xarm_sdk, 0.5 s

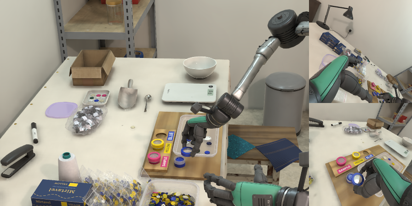R 504 -312 69, 31 17 -93, 42 -91 -2, 24, tips 15 19 124, 15 73 125, 7 44 66, -10 42 59, -21 41 53. L 436 117 274, 22 -96 -18, -97 -23 3, 96, tips 15 12 123, 21 -106 124, 4 -106 125, -13 -107 122, -28 -104 102. Camera 596 999 912, 1 -89 -46, -100 1 -4
right.set_servo_cartesian([503.8, -311.6, 69.0, -178.8, -20.8, 24.5])
right.set_gripper_position(214)
right.move_thumb(15.0, 19.4, 124.4)
right.move_index(14.9, 72.9, 125.1)
right.move_middle(6.6, 44.1, 65.9)
right.move_ring(-9.6, 42.1, 59.1)
right.move_little(-21.1, 40.6, 53.4)
left.set_servo_cartesian([435.8, 116.8, 273.9, 169.7, -79.2, -66.6])
left.set_gripper_position(850)
left.move_thumb(15.1, 12.0, 123.1)
left.move_index(21.1, -105.6, 124.2)
left.move_middle(4.0, -106.2, 125.3)
left.move_ring(-12.6, -106.9, 121.5)
left.move_little(-28.1, -104.4, 102.2)

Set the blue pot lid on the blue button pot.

right.set_servo_cartesian([524.6, -310.2, 61.4, -178.8, -20.8, 24.5])
right.set_gripper_position(79)
right.move_thumb(15.3, 24.4, 123.9)
right.move_index(16.1, 68.7, 125.1)
right.move_middle(6.6, 44.2, 65.9)
right.move_ring(-9.7, 42.3, 59.1)
right.move_little(-20.8, 40.6, 53.4)
